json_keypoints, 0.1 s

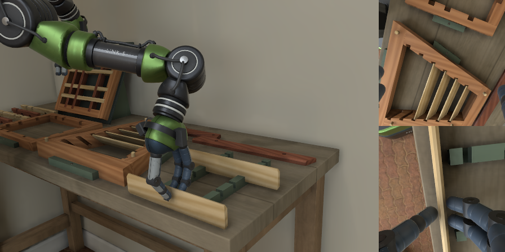R 117 -536 44, 5 0 -100, 97 -24 5, 10, tips 0 -13 146, 12 13 147, -12 13 147. L 393 -71 247, 0 0 -100, 100 3 0, 126, tips 0 75 145, 12 -74 147, -12 -74 147. Base. Camera -451 -883 356, 85 45 -27, 45 -89 -5
{"right": {"points": [110.9, -535.9, 163.7, 102.6, -532.8, 43.1, 131.3, -539.8, 44.6], "thumb": [0.0, -13.3, 145.6], "index": [11.5, 13.5, 146.6], "middle": [-11.5, 13.4, 146.6]}, "left": {"points": [392.9, -70.9, 366.5, 466.4, -68.2, 246.8, 320.4, -72.9, 246.2], "thumb": [0.0, 75.2, 145.4], "index": [11.5, -74.1, 146.5], "middle": [-11.5, -74.1, 146.5]}, "base": [0.0, 0.0, 0.000]}

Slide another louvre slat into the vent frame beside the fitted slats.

{"right": {"points": [110.9, -535.2, 161.4, 107.2, -533.8, 41.0, 126.6, -538.5, 42.0], "thumb": [0.0, -8.3, 145.6], "index": [11.5, 8.5, 146.6], "middle": [-11.5, 8.4, 146.6]}, "left": {"points": [392.9, -70.0, 366.6, 466.4, -67.5, 246.9, 320.4, -72.1, 246.3]}, "base": [-0.1, -0.2, 0.000]}
